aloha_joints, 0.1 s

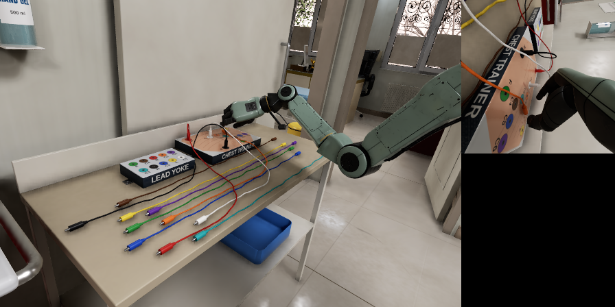R joints -2 27 89 42 -68 -102, 787 156 83, 77 5 -64, 1 100 9, 28, tips 20 23 149, 20 87 150, 8 52 89, -13 49 79. Torso joints 548. Base. Camera -114 749 424, 76 -52 -40, -53 -85 9
[-0.037, 0.471, 1.549, 0.733, -1.178, -1.774, 0.24, 0.020, 0.023, 0.149, 0.020, 0.087, 0.150, 0.008, 0.052, 0.089, -0.013, 0.049, 0.079, 0.548, 0.000, 0.000, 0.000]

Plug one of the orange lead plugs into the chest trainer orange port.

[-0.032, 0.421, 1.562, 0.785, -1.102, -1.868, 0.12, 0.020, 0.033, 0.149, 0.021, 0.076, 0.150, 0.008, 0.053, 0.088, -0.013, 0.048, 0.079, 0.549, 0.000, 0.000, 0.000]
